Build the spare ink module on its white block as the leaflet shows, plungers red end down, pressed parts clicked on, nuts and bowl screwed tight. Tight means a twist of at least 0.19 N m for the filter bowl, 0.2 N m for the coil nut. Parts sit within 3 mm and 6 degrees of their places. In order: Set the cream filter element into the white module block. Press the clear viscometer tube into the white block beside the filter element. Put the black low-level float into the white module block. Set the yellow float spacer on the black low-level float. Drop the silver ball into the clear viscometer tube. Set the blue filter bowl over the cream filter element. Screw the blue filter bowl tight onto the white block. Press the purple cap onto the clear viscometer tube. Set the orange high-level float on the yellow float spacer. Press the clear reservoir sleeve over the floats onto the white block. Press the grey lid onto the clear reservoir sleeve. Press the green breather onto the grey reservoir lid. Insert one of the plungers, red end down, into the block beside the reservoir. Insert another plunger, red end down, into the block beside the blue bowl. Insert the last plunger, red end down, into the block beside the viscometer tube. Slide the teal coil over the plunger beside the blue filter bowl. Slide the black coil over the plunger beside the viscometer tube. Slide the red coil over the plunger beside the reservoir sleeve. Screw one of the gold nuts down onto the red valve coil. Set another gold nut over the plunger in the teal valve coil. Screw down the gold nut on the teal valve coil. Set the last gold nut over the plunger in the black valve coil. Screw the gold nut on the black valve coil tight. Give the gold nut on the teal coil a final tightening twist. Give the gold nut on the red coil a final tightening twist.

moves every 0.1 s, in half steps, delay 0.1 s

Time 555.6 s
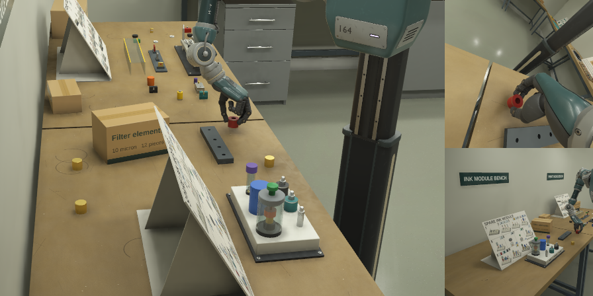C526 R524690699500600500599500486025t515526624i524566626m506565625r490540559l479540554e509567728

R532468372500508500500t501515496l500501498
R534468367500508500500r500501498
R534470367500508500500m500494498l500501499
R534470367500510500500i498491497r499501499
R534470367500510500500
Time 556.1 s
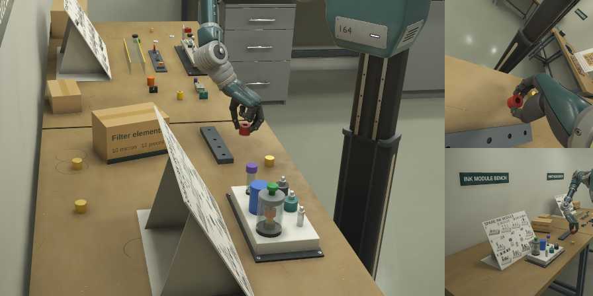C526 R531682670500600500598500480024t514527624i524566626m506565625r490542556l478541551e502572722

R534470367500510500500
R534470367499510498500
R535470366497510499500
R536470368498510501500e452546396
R534470369500512500500e455536386
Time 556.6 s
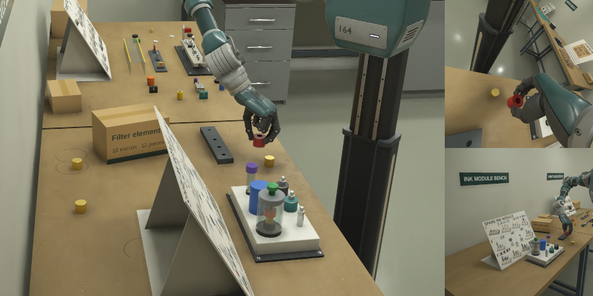C526 R539675635500600500596500472024t514526624i524566626m506565625r490542556l478542551e489587704

R533470369500512500500
R535470370500510500500
R535470370498508501500
R535470370497510499500
R534472371497510499500e502508376
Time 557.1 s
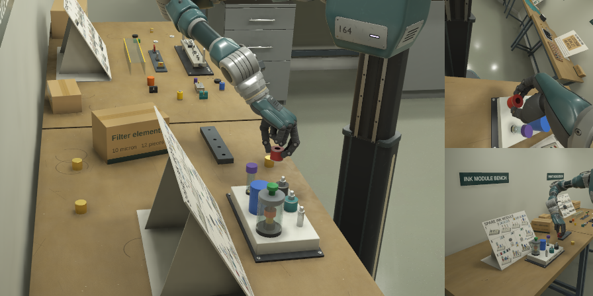C526 R548667598500600500593500464024t514526624i524566626m506565625r490542556l478542551e480597664

R534474376500508500500e511506379
R531482384498506501500e517506391
R529492396498504501500
R524506413498504501500
R520520431
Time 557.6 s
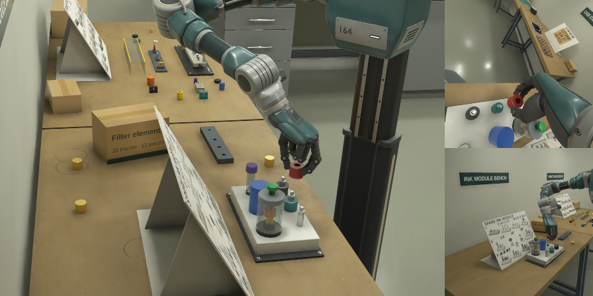C526 R555663570500600500591500459024t514526624i524566626m506565625r490542556l478542551e483598641

R514532454
R508538473
R505534488
R504524495
R504512500
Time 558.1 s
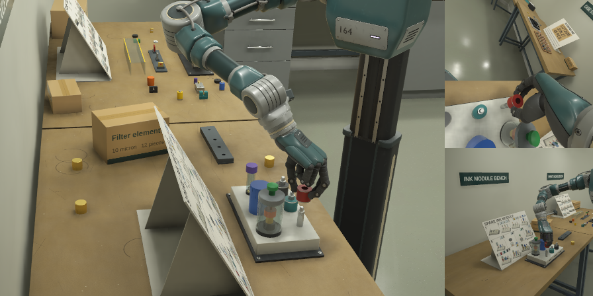C526 R558670558500600500591500458024t514526624i524566626m506565625r490542556l478542551e488603631

hold
hold
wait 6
R504498503
hold
hold
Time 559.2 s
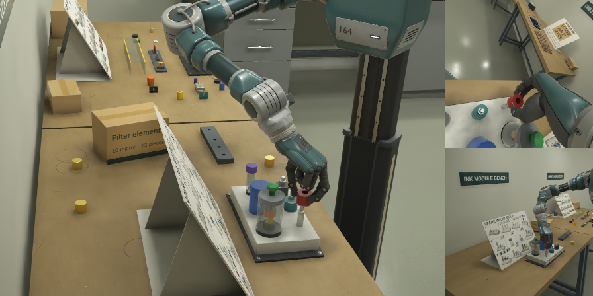C526 R558672558500600500591500458024t514526624i524566626m506565625r490542556l478542551e489604631

hold
R503502501
R501506502502500499500
R499510503503500496500
R499510503
R501510502
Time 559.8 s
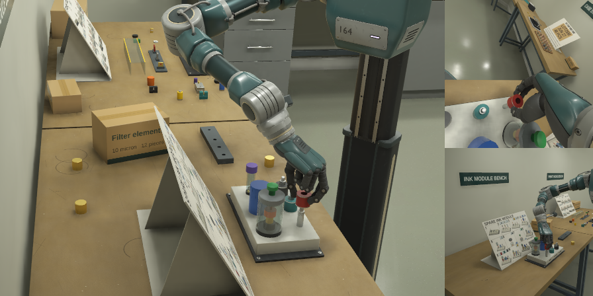C526 R557673559501600501591499458024t514526624i524566626m506565625r490542556l478542551e489605631

R503510501
R503510501
R503510501
R502510499
R504510500
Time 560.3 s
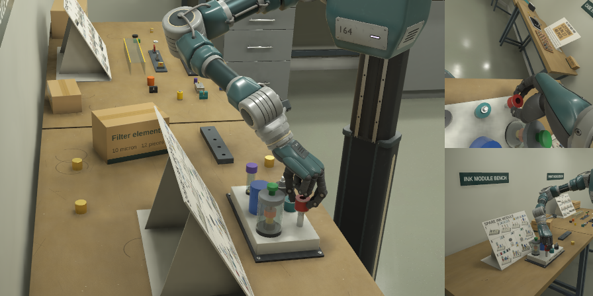C526 R557676559501600501591499458024t514526624i524566626m506565625r490542556l478542551e489607631

R504510500
R503510501
R503498501
hold
hold
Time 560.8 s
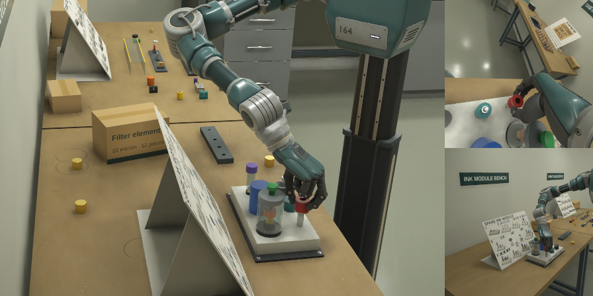C526 R557677559501600500591499458024t514526624i524565625m506565625r490542556l478542551e490607631

R503500501
hold
hold
hold
R500502500
hold
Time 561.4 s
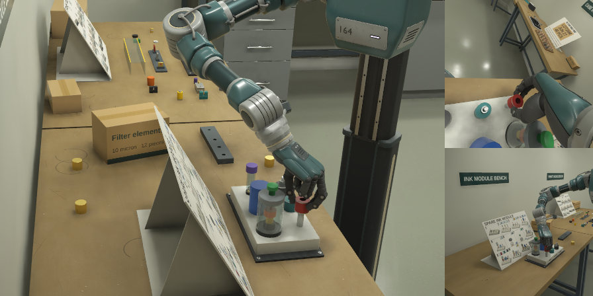C526 R557677559501600501591499458024t514526624i524565625m506565625r490542556l478542551e490607631

R501502497
R504502498
R506502499
R507500501
R506498503
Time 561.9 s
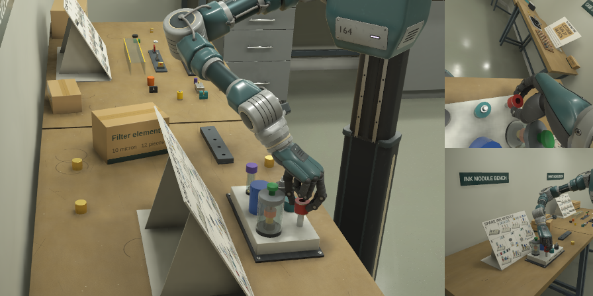C526 R557677559501600501591499458024t514526624i524565625m506565625r490542556l478542551e490608631

R505498504
R503498505
hold
R501498502
R498498501
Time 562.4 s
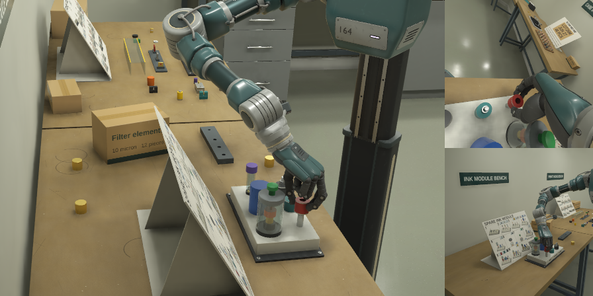C526 R557677559501600500591499458024t514526624i524565625m506565625r490542556l478542551e490607632

hold
R502500499
R504504498
R504506500
R504508500
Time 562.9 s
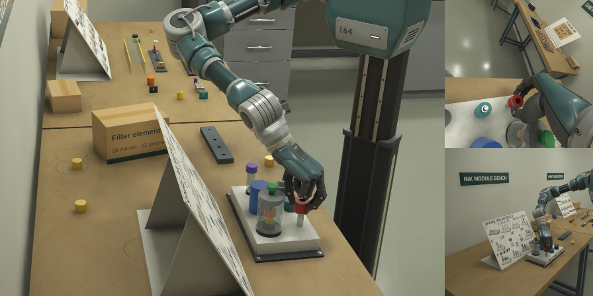C526 R557677559501600501591499458024t514526624i524565625m506565625r490542556l478542551e490608631

R503510501
R503510501
R503510501
R504510503
R504510503
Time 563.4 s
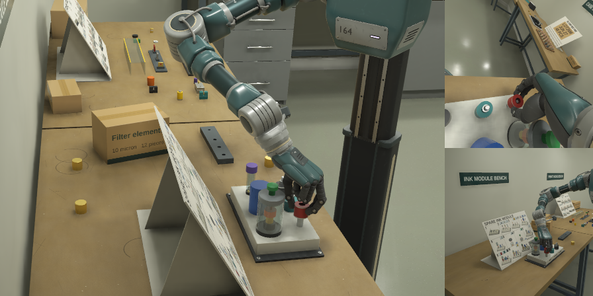C526 R557680559501600501591499458024t514526624i524565625m506565625r490542556l478542551e490609631

R503510501
R503512501
R504512503
R504510503
R503510501
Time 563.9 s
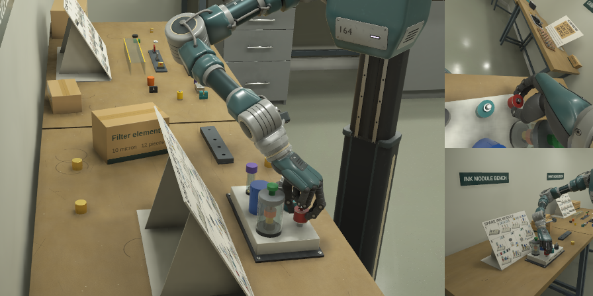C526 R557683559501600501591499458024t513526624i524565625m506565625r490542556l478542551e491610631

R503510501
R503510501
R504510503
R504510503
R503510501t504515496r500501500
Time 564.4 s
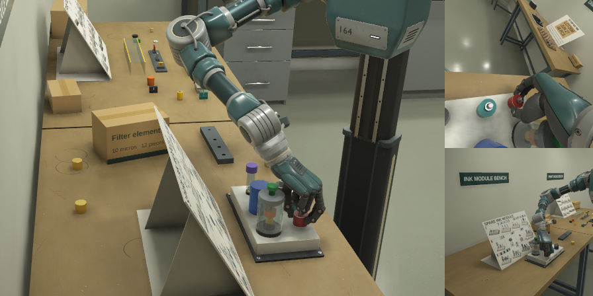C526 R557686559501600501591499458024t513526624i524565625m506565625r490542556l478542551e492612631

hold
hold
R504502503t503513497i499493498m501495498
Rt501506499i499497499m500498499
Rt499500500i500501500m499500500
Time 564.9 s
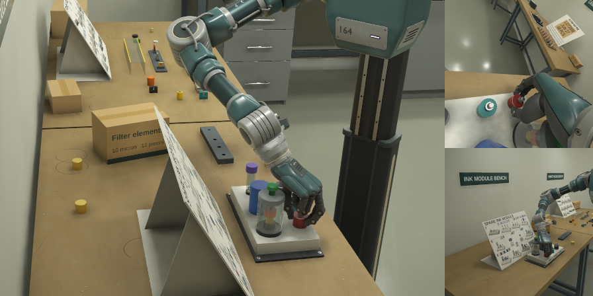C526 R557686559501600500591499458024t514526624i524565625m506565625r490543556l478542551e492612631

Rt500499500m499501500
R503500501t500498500i500502500m500502500
R503496501t501498500i500502500m500502500
R503484501t501496500i500504500m500504500
R502468504t501496500i500505500m501505500r500498503l500499501
R501446511t501498500r500499503l501498505
R500430525t501502500i500499500m501500500r500498507l500499504
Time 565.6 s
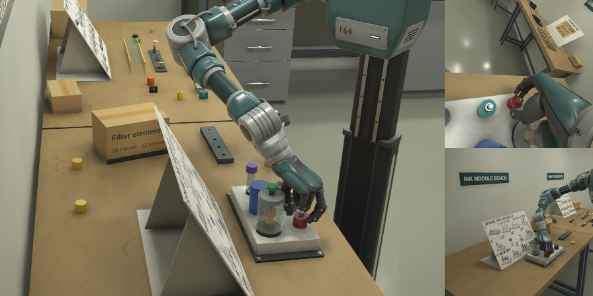C526 R557684559501600501591499458034t514521624i524571626m506570625r490542557l478541551e491611632

R496430552500496500500i500498500m500498500l500499503
R492444579501492502500r500500504l500500502
R492468600501486502500r500500502e469470573
R491490607500484500500r500500502l501500502e474476579
R490510609502482499500e481488585
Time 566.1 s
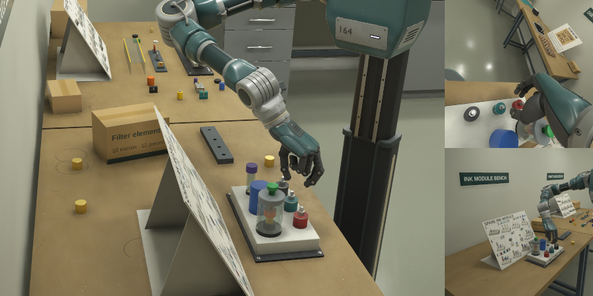C526 R555669574500600500593500463032t515523624i524570625m506570625r490541564l478540556e484602644

R490520609503480501500l500500502
R492524608501478502500r500500501l500500502
R491524607500478500500
R489524608500478500500
R489524608501478502500
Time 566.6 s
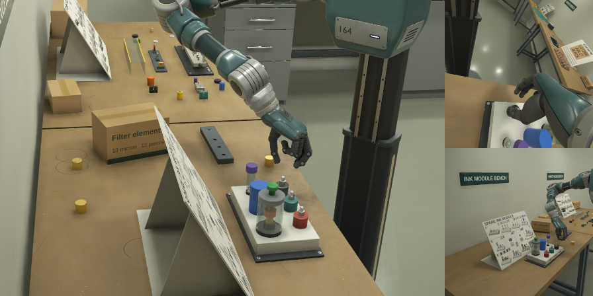C526 R552673603500600500598500480032t515523624i524570625m506570625r490541566l478539559e481600666

R489524608501478502500
R490524609503478501500
R489524608502480499500
R490526605500482500500
R492526595501486502500
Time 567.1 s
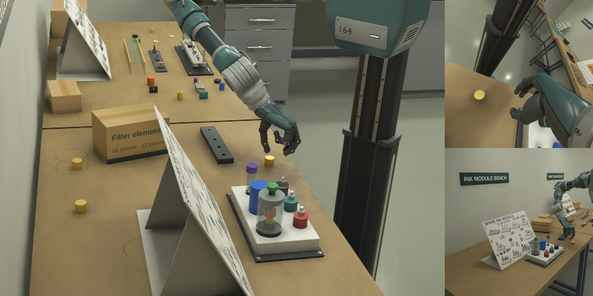C526 R549679631500600500600500499032t515523624i524570625m506570625r490541566l478540559e483596687

R495524580501488502500
R497520554
R499516532
R500510513
hold
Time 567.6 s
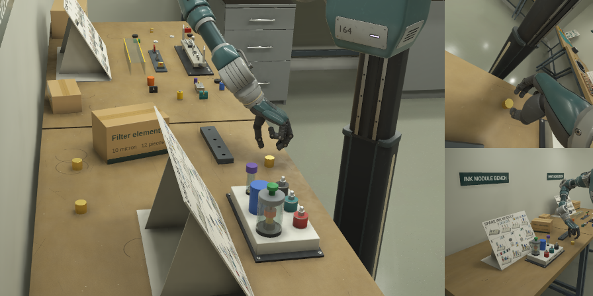C526 R547685649500600500600500507032t515523624i524570625m506570625r490541566l478540559e487591700

hold
R502500499500498500500
hold
hold
hold
R504512498
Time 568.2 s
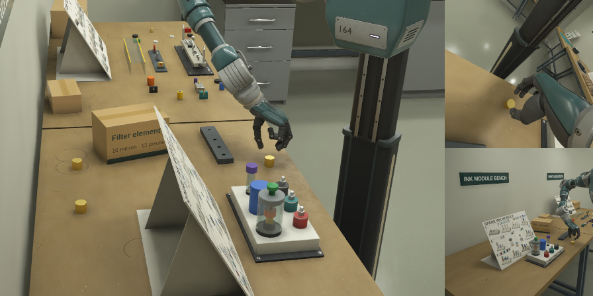C526 R546686649500600500600500508032t515523624i524570625m506570625r490541566l478540559e487591700

R504526495
R504538495e491516475
R503542496t500502500i500497500m500497500
R503534496t500508500i500495500m500495500
R503524501t500510500i500495500m500495500
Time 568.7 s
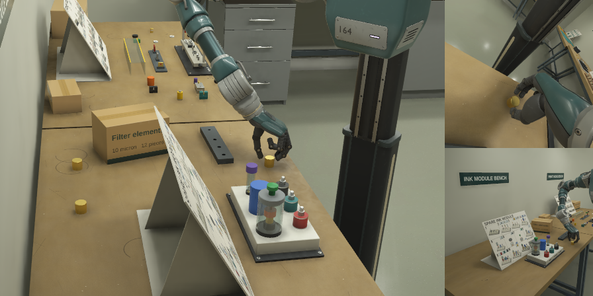C526 R547694648500600500600500508027t515525624i524568626m506567625r490541566l478540559e486596694

Rt500504500i500494500m500495500
Rt500499500i500499500m500495500
R504500500t501505499i499497499m500498499r500500499
Rt502513496i499495498m500497498r500500497l501500498
Rt502517495i499494498m500496498
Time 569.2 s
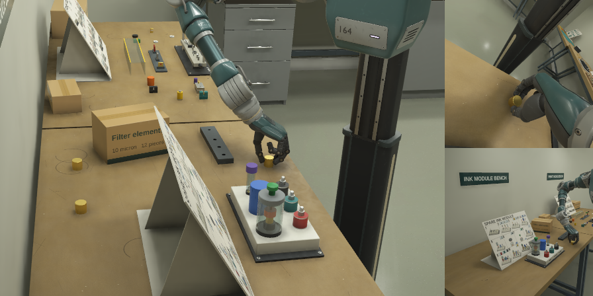C526 R547696648500600500600500508020t515529625i524565625m506563625r490541566l478540559e486597694

Rt502515496i499493498m500495498r500500497l501500497
R503498501t501514496i499491498m500494498r500500497
R502486499l501500498
R503470496t501514496r500500497l500500498
R505448488m500494497l500500498
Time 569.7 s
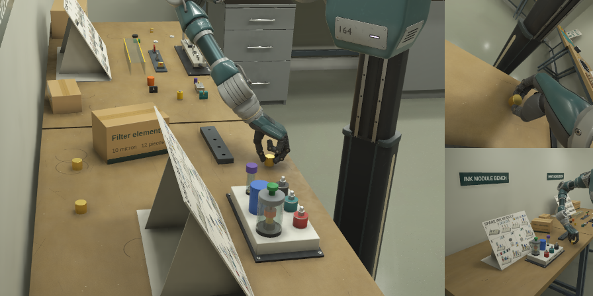C526 R547694648500600500600500508018t515531624i524565626m506563625r490540561l479540556e486596694

R507430476t502515495i498490497r500501497l500500498
R510424450500490500500m500493497r500501497l500501498
R512428428500478500500l500501498
R514442407501468502500
R515456397501464502500m499494498r500501499l500501498e474522369
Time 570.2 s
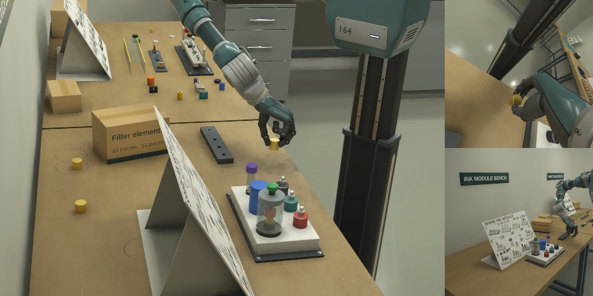C526 R548677637500600500598500518018t515531624i524565626m507563624r490541557l478541552e484594691

R515470392502462499500e481516354
R515478392502460499500e495514353
R517482391500456500500r499501499
R518484393498454501500
R517484391498456501500
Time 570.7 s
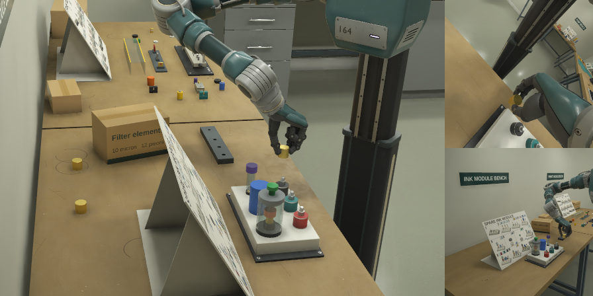C526 R551670609500600501585500552018t514531624i524565626m506563624r490542556l478541551e481599654

R517484391500456500500
R517484391500456500500
R515486392500458500500
R514488395498464501500
R516494401498468501500
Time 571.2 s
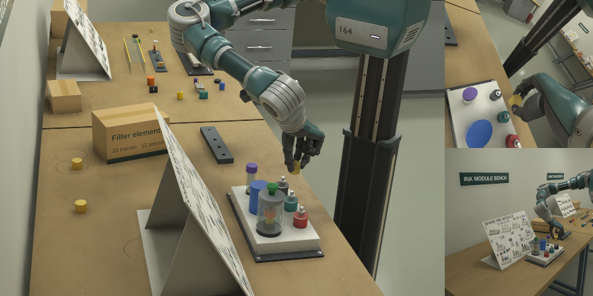C526 R555666578500600501557499582017t514531624i524565626m506563624r489543556l478541551e496599615

R514502416499474503500
R512508428501480502500
R509516445498488501500
R506524460498494501500
R505524479
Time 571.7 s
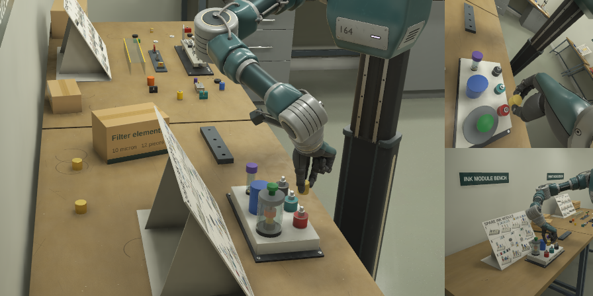C526 R558670560500600501544500590017t514531624i524565626m506563624r489543556l478541551e509600601

R502518492
R502510499
hold
hold
hold
hold
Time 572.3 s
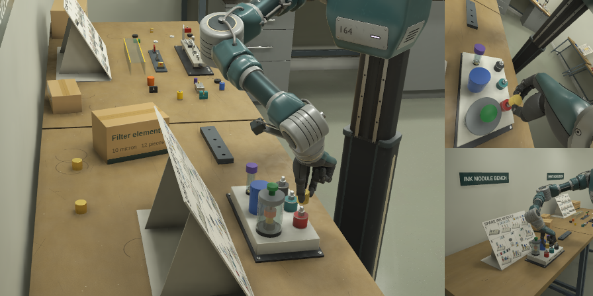C526 R558672559499600500544500590017t514531624i524565626m506563624r489543556l478541551e510601600

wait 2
R503502501
R504506498503500501500
R503510496505500502500
R504510495506500503500
R503510496
R502510499
